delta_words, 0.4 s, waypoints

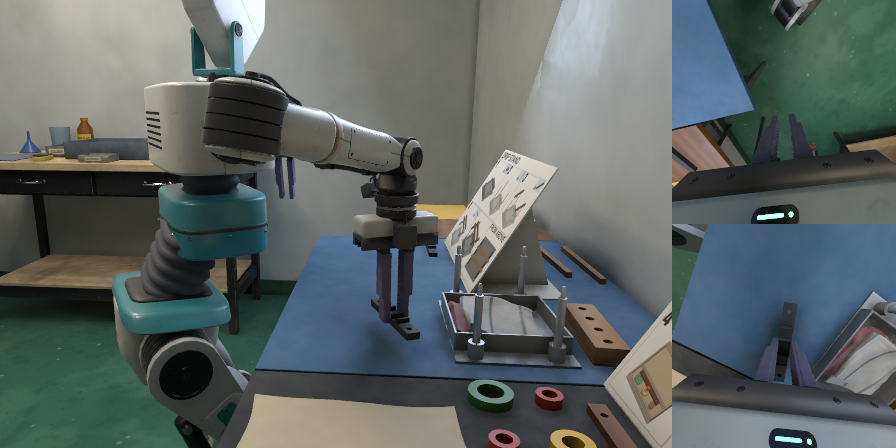R 97 336 797, 0 100 0, 95 0 30, 21. L -141 250 1471, 4 97 24, -98 0 18, 19. Base. Camera 1180, 0 23 97, 100 0 0

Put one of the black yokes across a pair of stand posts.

R right 77 up 66 away 15 ccw 25 close 21 L right 0 B500500500
